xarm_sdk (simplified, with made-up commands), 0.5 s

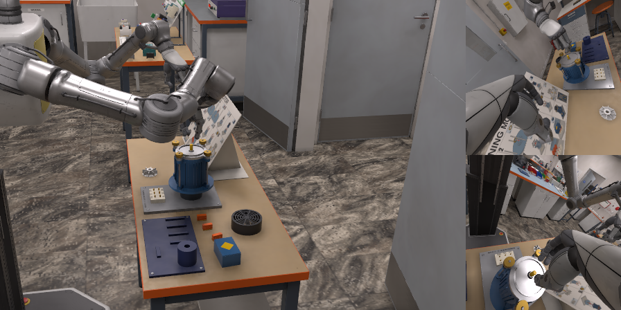R 581 -1 253, 0 0 -100, -64 77 0, 28, tips 15 29 134, 25 73 135, 7 73 135, -11 43 71. L 564 319 307, 0 1 -100, -63 78 1, 18, tips 16 -27 122, 17 -75 123, 7 -47 80, -11 -43 71. Base. Camera 335 -1644 963, 21 88 -43, 98 -22 4
right.set_servo_cartesian([580.6, -0.7, 253.4, 179.7, 0.0, -140.3])
right.set_gripper_position(230)
right.move_thumb(14.9, 28.6, 134.2)
right.move_index(25.4, 72.7, 135.0)
right.move_middle(7.3, 73.0, 135.4)
right.move_ring(-10.7, 43.3, 71.3)
left.set_servo_cartesian([564.3, 318.8, 307.5, 179.5, 0.0, -141.1])
left.set_gripper_position(148)
left.move_thumb(15.9, -27.1, 121.8)
left.move_index(17.3, -75.2, 123.3)
left.move_middle(7.1, -47.5, 80.4)
left.move_ring(-10.6, -43.3, 71.4)
base.move(0.0, 0.0, 0.0)

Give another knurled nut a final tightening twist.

right.set_servo_cartesian([630.3, 50.1, 249.1, 179.8, 0.4, -122.6])
right.set_gripper_position(232)
right.move_thumb(15.4, 28.0, 133.5)
right.move_middle(7.5, 73.1, 135.7)
right.move_ring(-10.7, 43.2, 70.9)
left.set_servo_cartesian([563.9, 319.3, 307.5, 179.6, 0.0, -141.1])
left.move_thumb(15.4, -27.3, 121.6)
left.move_index(17.2, -75.4, 123.2)
left.move_middle(7.2, -47.5, 80.5)
left.move_ring(-10.7, -43.3, 71.5)
base.move(0.1, 0.0, 0.0)
